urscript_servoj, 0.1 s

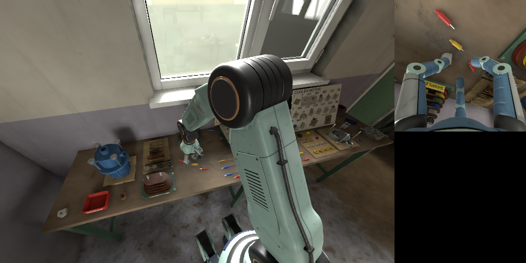R joints -4 22 112 -5 31 -66, 443 28 803, 7 -2 -100, 28 96 0, 48, tips 0 -32 146, 27 16 146, -28 16 147. Torso joints 177. Base. Head -26 46. Camera 51 175 1428, 63 -30 -72, -44 -90 0
servoj([-0.0761, 0.3874, 1.9577, -0.0836, 0.5405, -1.1473])
rq_move(169)
set_thumb([0.000, -0.032, 0.146])
set_index([0.027, 0.016, 0.146])
set_middle([-0.028, 0.016, 0.147])
set_torso([0.177])
set_base([0.000, 0.000, 0.0000])
set_head([-0.4513, 0.7998])

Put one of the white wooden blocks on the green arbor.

servoj([-0.0036, 0.4872, 1.8374, -0.0097, 0.6117, -1.0095])
set_index([0.028, 0.016, 0.146])
set_middle([-0.027, 0.016, 0.147])
